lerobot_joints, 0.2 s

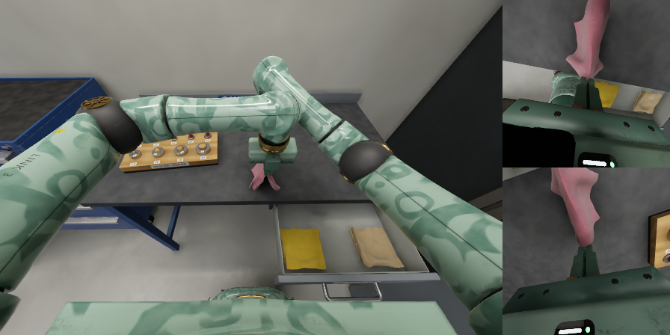R joints 74 2 -50 64 103 -140 -80, 574 -46 950, 0 0 -100, 0 100 0, 2. L joints 92 4 -90 91 114 -109 122, 445 -51 950, 9 0 -100, -1 -100 0, 2. Torso joints 314. Base. Head 0 52. Camera 151 0 1343, 62 0 -79, 0 -100 0
{"right_j1.pos": 73.7, "right_j2.pos": 1.8, "right_j3.pos": -50.3, "right_j4.pos": 63.6, "right_j5.pos": 102.9, "right_j6.pos": -140.5, "right_j7.pos": -80.4, "right_grip.pos": 2, "left_j1.pos": 91.8, "left_j2.pos": 4.3, "left_j3.pos": -89.6, "left_j4.pos": 91.3, "left_j5.pos": 113.6, "left_j6.pos": -109.0, "left_j7.pos": 121.6, "left_grip.pos": 2, "t1.pos": 314.5, "forward.pos": 0.0, "left.pos": 0.0, "turn_left.pos": 0.0, "pan.pos": -0.1, "tilt.pos": 51.9}

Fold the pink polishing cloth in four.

{"right_j1.pos": 76.3, "right_j2.pos": -1.6, "right_j3.pos": -50.8, "right_j4.pos": 60.0, "right_j5.pos": 103.4, "right_j6.pos": -140.5, "right_j7.pos": -79.5, "right_grip.pos": 0, "left_j1.pos": 93.4, "left_j2.pos": 8.1, "left_j3.pos": -89.0, "left_j4.pos": 95.0, "left_j5.pos": 116.1, "left_j6.pos": -110.2, "left_j7.pos": 122.0, "left_grip.pos": 1, "t1.pos": 314.5, "forward.pos": 0.0, "left.pos": 0.0, "turn_left.pos": 0.0, "pan.pos": -0.1, "tilt.pos": 51.9}
